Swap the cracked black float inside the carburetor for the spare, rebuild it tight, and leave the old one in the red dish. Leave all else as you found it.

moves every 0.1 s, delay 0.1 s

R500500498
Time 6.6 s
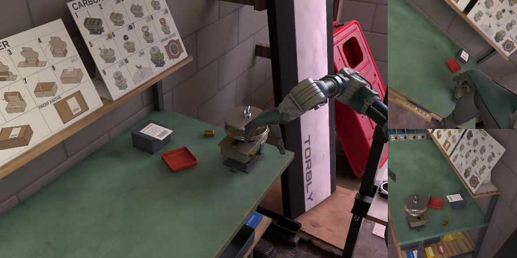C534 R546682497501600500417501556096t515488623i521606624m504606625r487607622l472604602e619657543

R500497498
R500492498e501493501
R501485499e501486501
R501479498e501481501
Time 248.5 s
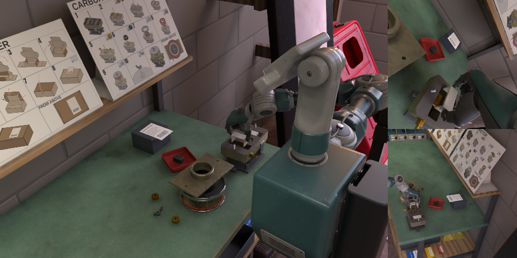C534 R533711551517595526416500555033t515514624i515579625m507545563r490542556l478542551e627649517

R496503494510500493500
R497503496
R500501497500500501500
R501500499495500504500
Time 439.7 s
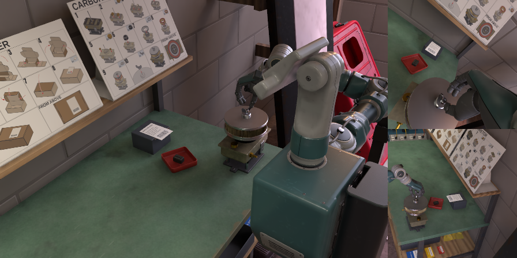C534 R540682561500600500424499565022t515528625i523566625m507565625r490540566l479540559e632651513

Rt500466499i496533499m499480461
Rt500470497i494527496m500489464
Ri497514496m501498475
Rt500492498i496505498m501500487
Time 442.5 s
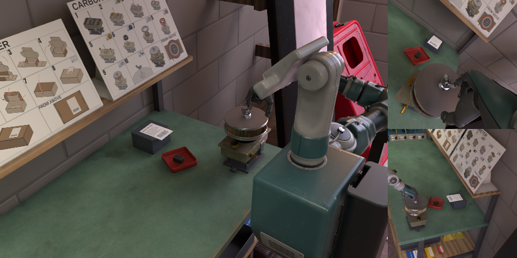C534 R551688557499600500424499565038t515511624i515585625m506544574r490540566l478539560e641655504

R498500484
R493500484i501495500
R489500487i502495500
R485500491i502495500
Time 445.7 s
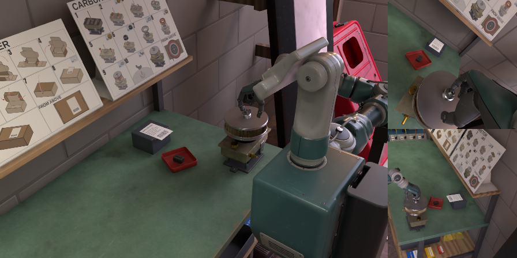C534 R543688558500600500424500565037t515511624i517582625m506544574r490540566l478539560e637652509

R516499499
R515499494i498498500e509507489
R509499494i499496500e507506492
Ri499494500e501504498
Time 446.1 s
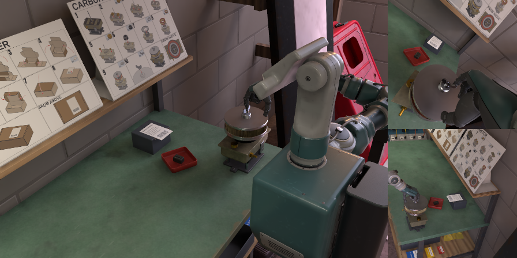C534 R549688559499600500424499565040t515511624i515588625m506544574r490540566l478539560e640654505

Ri500494500
Ri500494500
R501500497i501494500
R504499492
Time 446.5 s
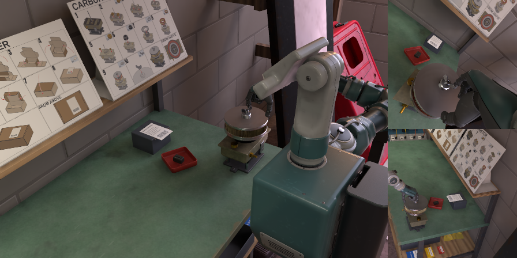C534 R550688558499600500424499565038t515511624i514585625m506544574r490540566l478539560e641655504

R505499486i501494501
R502500483
R498500483i501495500
R492499486
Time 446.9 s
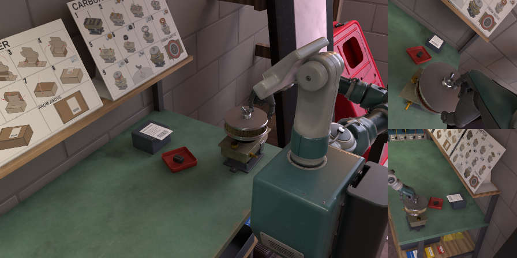C534 R551688554499600501424499566037t515511624i514582626m506544574r490540566l478539560e643656502

R488500489
R485500493i501500500
R484500497
R485500503i501502500
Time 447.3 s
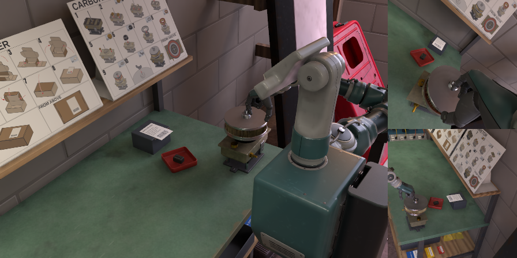C534 R548688550499600501425499566035t515511624i515578625m506544574r490540566l478539560e641655503

R487500508i501504500
R491500512i501505500
R495500514i500506500
R501500514i500506500
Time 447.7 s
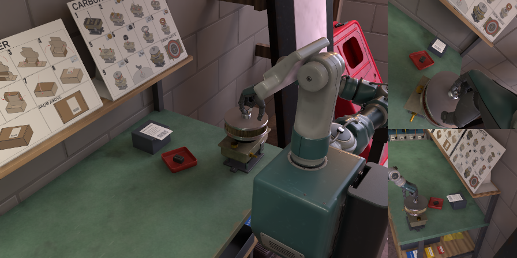C534 R542688553499600500424499565035t515511624i516578625m506544574r490540566l478539560e637653508

R506500513i499505500
R511499509i499504500
R514499505i498503500
R516499501
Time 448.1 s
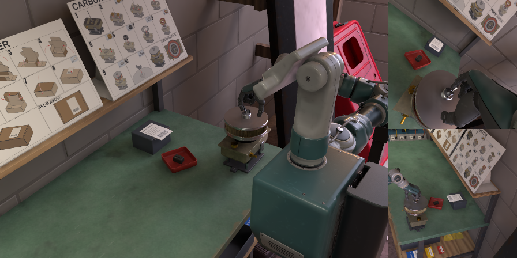C534 R544688559500600500424500565038t515511624i516584625m506544574r490540566l478539560e637653509

R516500496i498499500
R514500490i499497500
R510499486i499495500
R504499484i500494500e506505492
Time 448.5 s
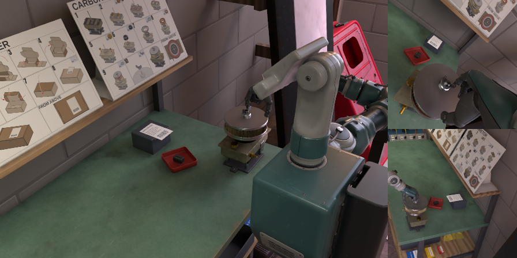C534 R550689558499600500424499565040t515511624i514588625m506544574r490540566l478539560e641654504

R499499483i501493500e503507495
R494499484i501493500e500503499
R490500486
R487500490i502496500
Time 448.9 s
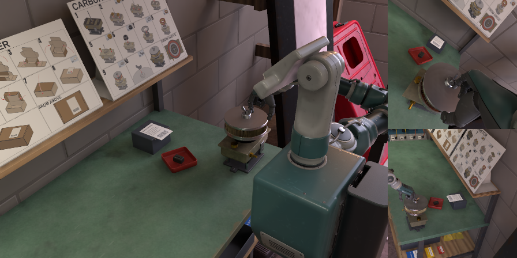C534 R551688552499600501425499566037t515511624i514583625m506544574r490540566l478539560e643656502

R484500495
R484501501
R485501506i501502501
R489501510i501503501
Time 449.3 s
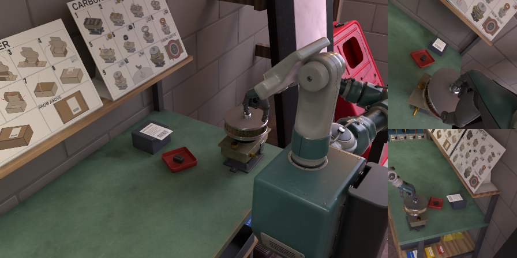C534 R545688550499600501425499566034t515511624i515577625m506544574r490540566l478539560e640654505

R492501513i501505501
R498500514i500505500
R503500514i499506500
R509500512
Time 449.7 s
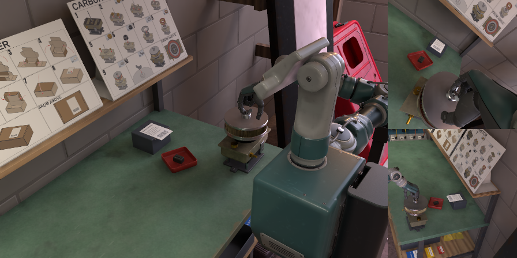C534 R542689555500600500424499565035t515511624i517579626m506544574r490540566l478539560e636653509

R513499508i499505499
R516499503i498503499
R516499499
R513499495i498498500
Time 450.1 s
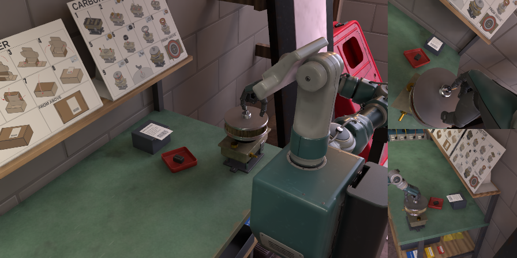C534 R546689559499600500424499565039t515511624i516586625m506544574r490540566l478539560e638653507

R508499493i499496500
R506499492i500495500
R505499492i500493500
R504500491
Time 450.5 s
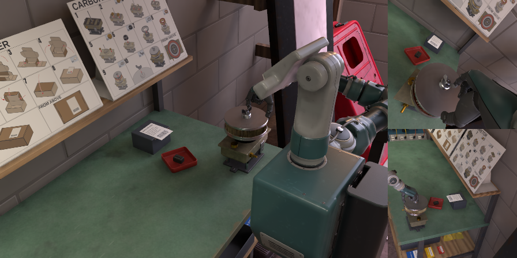C534 R551689558499600500424499565040t515511624i514587625m506544574r490540566l478539560e641654504

R502500490i501492500
R500499490i501493500e502504497
R499499490i502493500e502505497
hold
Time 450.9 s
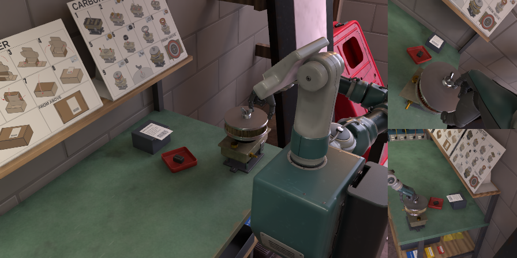C534 R552689555499600500424499566038t515511624i514584625m506544574r490540566l478539560e643655502

Ri502495500
hold
hold
Ri502497501
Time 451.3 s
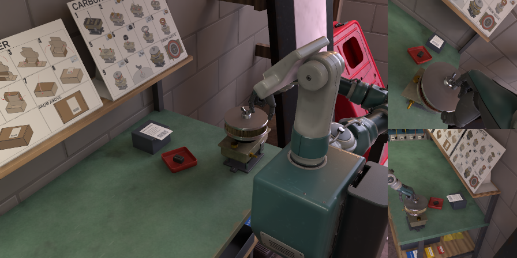C534 R552689554499600501425499566036t515511624i514581625m506544574r490540566l478539560e643656501

R499498499t500495500i502502501
R500495504t500490500i502510501
R500488506t500485500i502518500
R499477503t500483499i501522498
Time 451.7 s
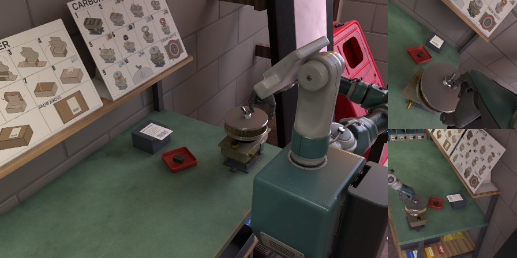C534 R552688554499600500425499566042t515507625i516584626m506544574r490540566l478539560e643656502

R500469496t500486498i499515497
R503465486
R506467475
R509474463i499502499
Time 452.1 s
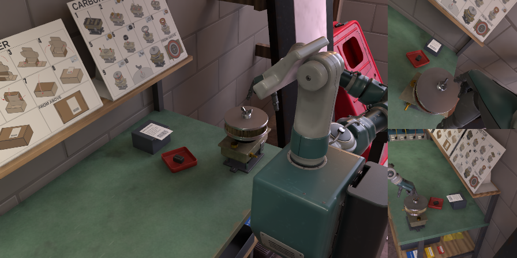C534 R552676553499600500424499565070t515489623i516604624m506544574r490540566l478539560e641655504

R509481459e508510489
R507487465e505509492
R505492478
R502497490
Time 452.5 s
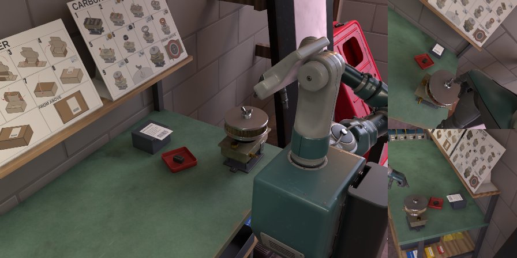C534 R556667538499600501424499565070t515488623i515602625m506544574r490540566l478539560e644658500

hold
hold
hold
hold
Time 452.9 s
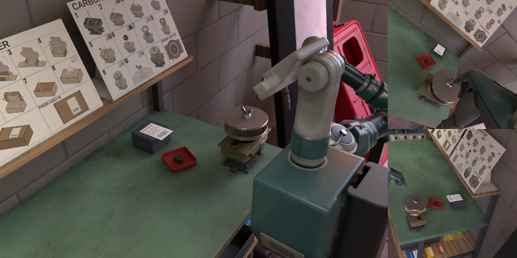C534 R557666536500600501424499565070t515488623i515602625m506544574r490540566l478539560e644658500

hold
hold
hold
hold
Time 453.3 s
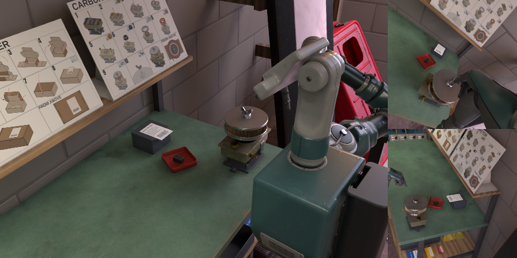C534 R557666536500600500424499565070t515488623i515602625m506544574r490540566l478539560e644658500

hold
hold
hold
hold
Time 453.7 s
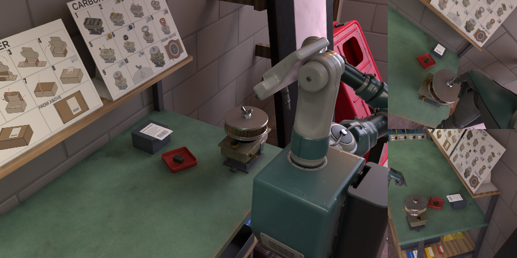C534 R557666536500600500424499565070t515488623i515602625m506544574r490540566l478539560e644658500

done
